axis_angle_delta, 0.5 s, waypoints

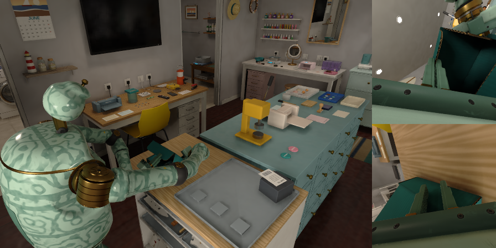R 633 5 55, 9 74 -66, 13 -67 -73, 26. L 479 16 153, 90 -1 44, 44 -1 -90, 2. Base. Camera -107 -844 844, 60 67 -44, 73 -68 -3

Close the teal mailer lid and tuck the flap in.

right position: 0.0 0.0 0.0; rotation: -0.37 -0.14 -0.92 0.1
left position: 0.0 0.1 0.0; rotation: -0.21 -0.45 0.87 0.5; gripper: 2.6
base: 0.0 0.0 0.0
